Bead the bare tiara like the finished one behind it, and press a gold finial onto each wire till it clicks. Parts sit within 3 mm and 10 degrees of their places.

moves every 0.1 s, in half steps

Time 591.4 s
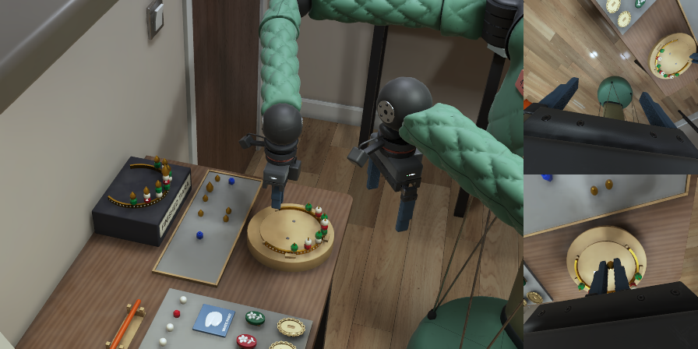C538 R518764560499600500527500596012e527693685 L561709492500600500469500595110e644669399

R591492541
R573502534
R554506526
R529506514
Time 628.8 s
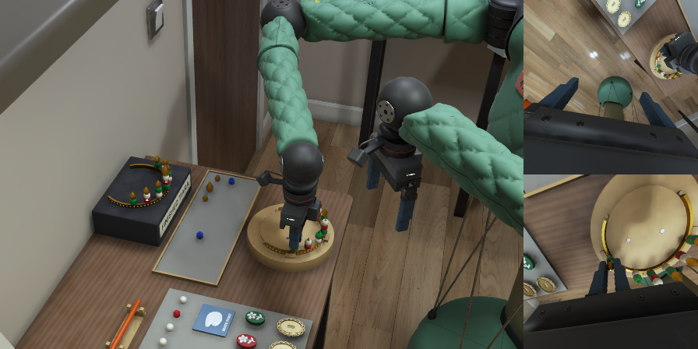C538 R525770532500600500531500595013e521697657 L561709492500600500469500595110e644669399

R504492502
R504498502
R504508502500498500512
R501508503
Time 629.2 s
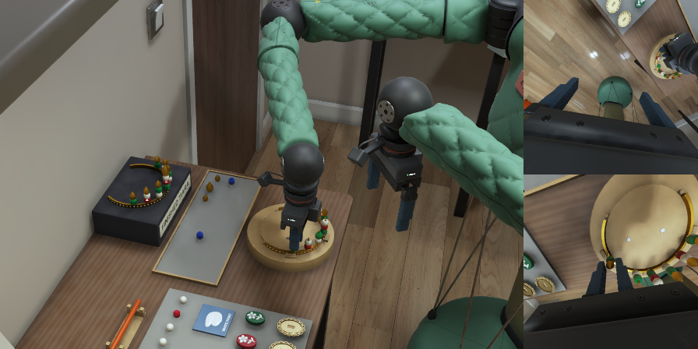C538 R525771532500600500530500595025e521697657 L561709492500600500469500595110e644669399

hold
hold
R501494503
R501484503
R501474503
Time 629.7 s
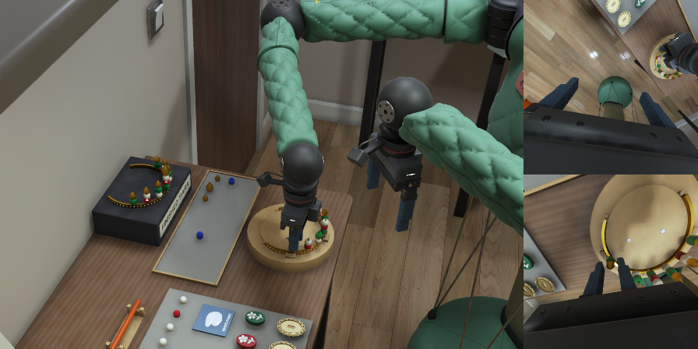C538 R525770532500600500530500595025e521697657 L561709492500600500469500595110e644669399

R501468503
R501472503
R501482503
R501492503
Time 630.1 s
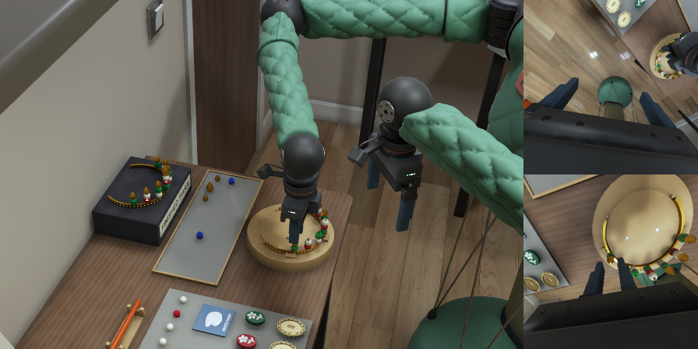C538 R525765532500600500530500595025e521695658 L561709492500600500469500595110e644669399

hold
R501498503500502500475
hold
hold
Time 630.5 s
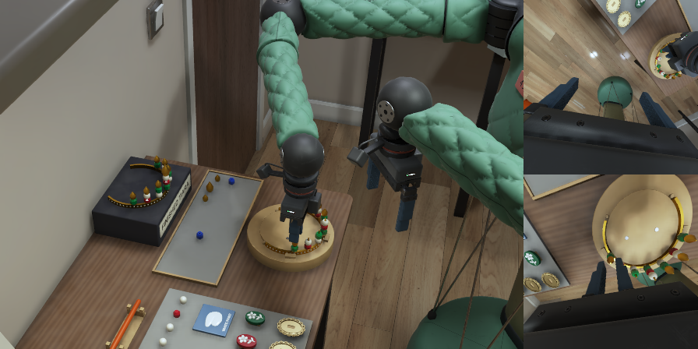C538 R525765532500600500531500595008e521695658 L561709492500600500469500595110e644669399

hold
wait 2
R501500503
R501506503
R501512503
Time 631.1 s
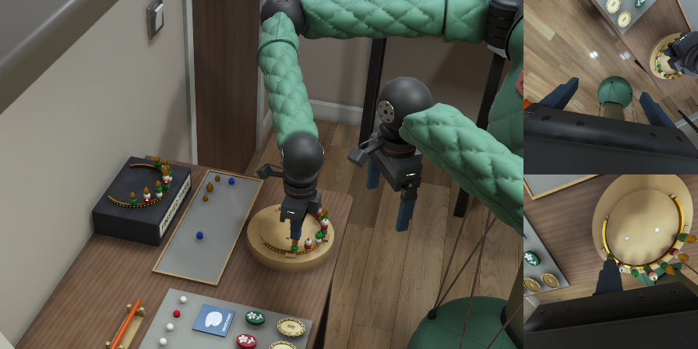C538 R525765532500600500531500595000e521695658 L561709492500600500469500595110e644669399

R502516501
R501520503
R501528503e500514494
R501530503
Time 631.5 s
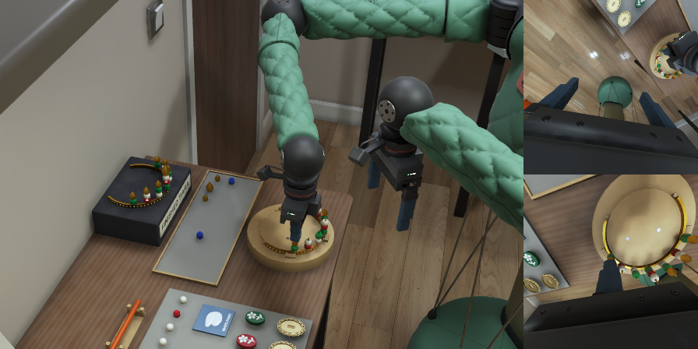C538 R525766532499600500531500595000e521695657 L562708492500600500469500595110e644669399

hold
R503522503
R503508503
R503498503
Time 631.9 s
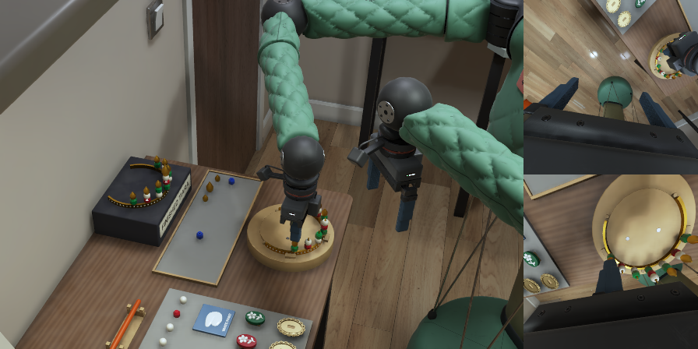C538 R525766532500600500531500595000e521695657 L561709492500600500469500595110e644669399

R503490503
R503488503498500499525
R503488503
hold
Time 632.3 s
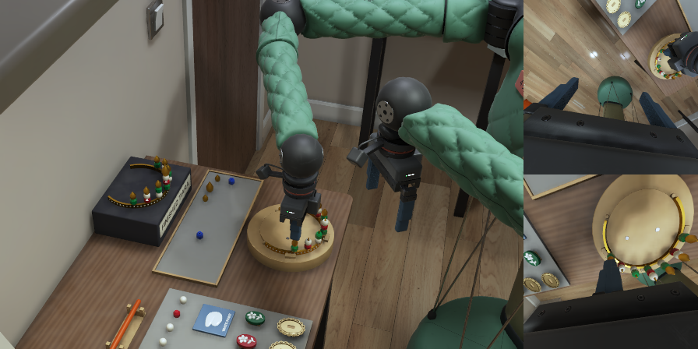C538 R525765532500600500531500595000e521694658 L561709492500600500469500595110e644669399

hold
hold
hold
hold
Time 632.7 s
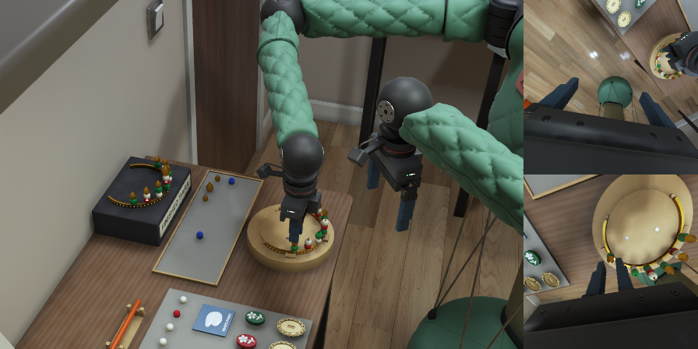C538 R525765532500600500531500595025e521694658 L561709492500600500469500595110e644669399

hold
R501506503
R501520503
R501528503
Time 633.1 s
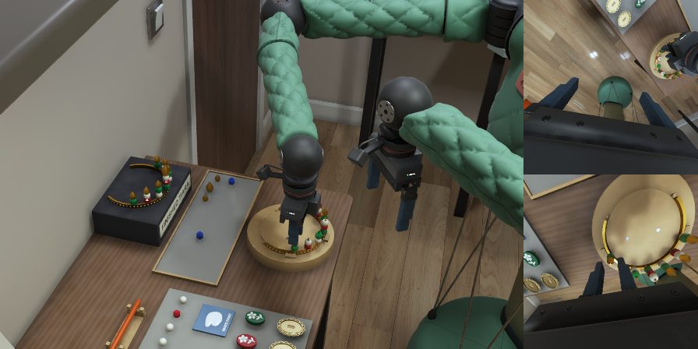C538 R525767532500600500531500595025e521695658 L561709492500600500469500595110e644669399

R502522501
R502510501
hold
hold
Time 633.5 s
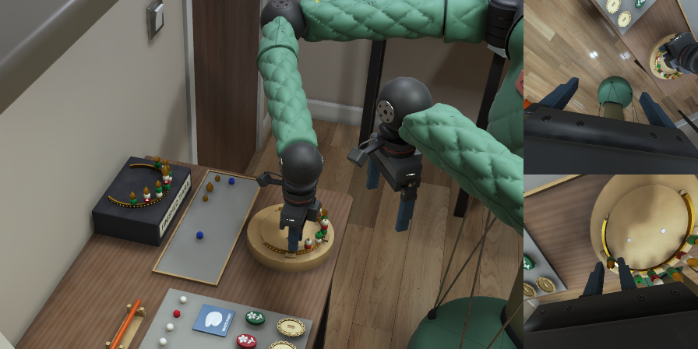C538 R525770532500600500531500595025e521697657 L561709492500600500469500595110e644669399

R501496503500500500475
hold
hold
hold
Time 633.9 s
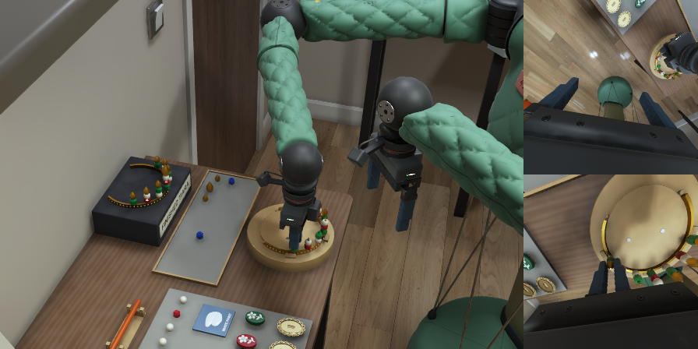C538 R525770532500600500531500595013e521697657 L561709492500600500469500595110e644669399

R501498503
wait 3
R501494503
R498490504
R499490502
hold
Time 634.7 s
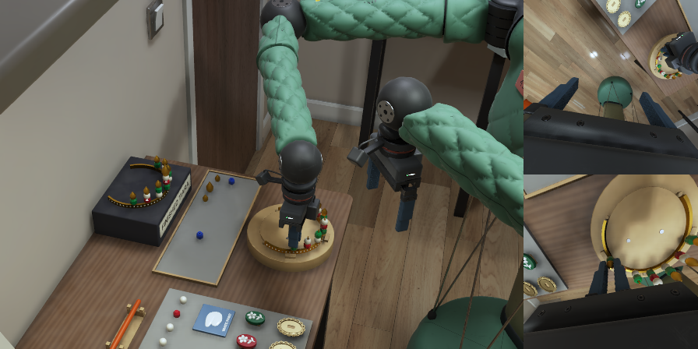C538 R525769532500600500531500595012e521697658 L561709492500600500469500595110e644669399

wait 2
R501500503
R504502502500500500512
R504502502
hold
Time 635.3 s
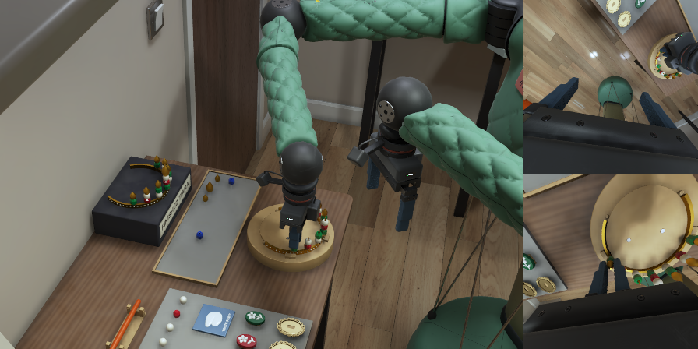C538 R525770532500600500531500595016e521697658 L561709492500600500469500595110e644669399

hold
R501494503
R500474504
R496452509
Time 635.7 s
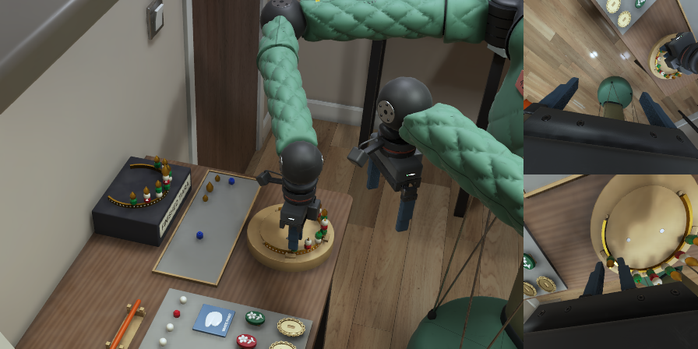C538 R525768532500600500531500595024e521696658 L561709492500600500469500595110e644669399

R483446532
R467456560500498500500
R451474584
R442488595500498500500e517492580
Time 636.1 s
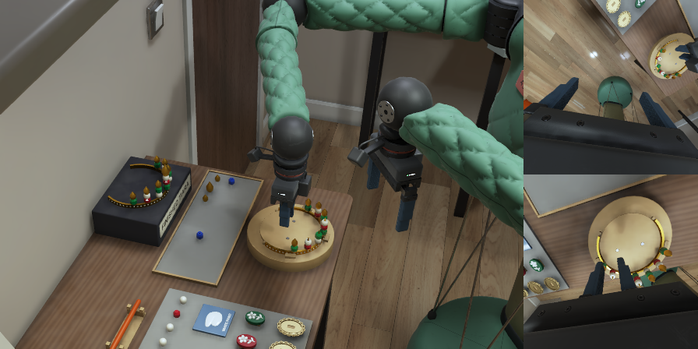C538 R518760543500600500530500595024e523692669 L561709492500600500469500595110e644669399

R438502600500498500500e520492579
R438506598e522500574
R441512597500498500500e524508573
R442516595
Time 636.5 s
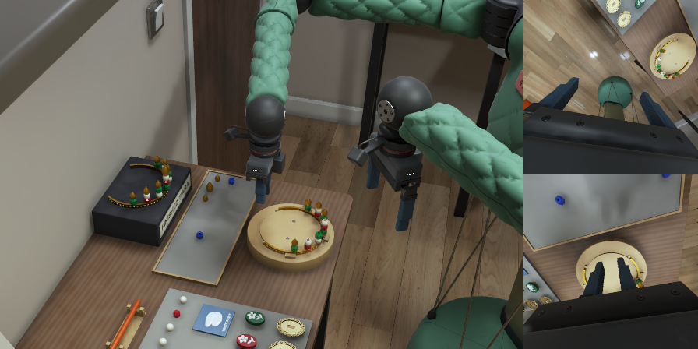C538 R507761560500600500529500596024e528690687 L561709492500600500469500595110e644669399

R441520597
R441522597502498501500
R440526599
R442528595500498500500
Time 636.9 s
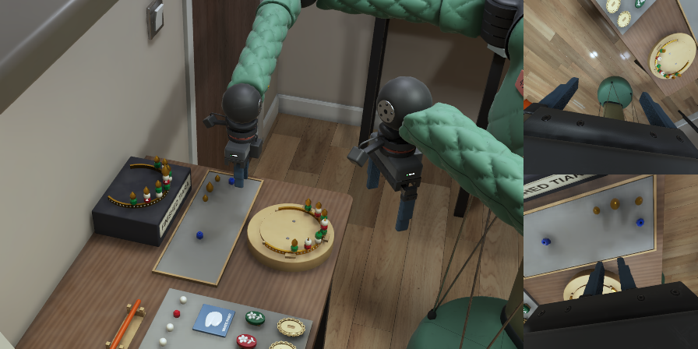C538 R493766582500600500528500596024e534692701 L561709492500600500469500595110e644669399

R443532593e525512545
R444536590499498502500e522510537
R455532574e514510523
R469526554
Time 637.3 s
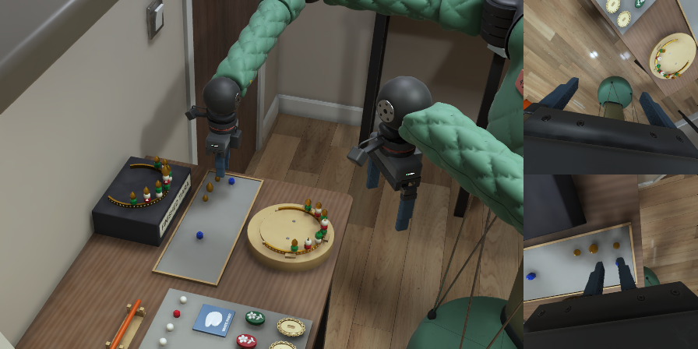C538 R482774600500600499526500596024e540693711 L561709493500600500469500595110e644669399

R483512530
R496502509
hold
hold
hold
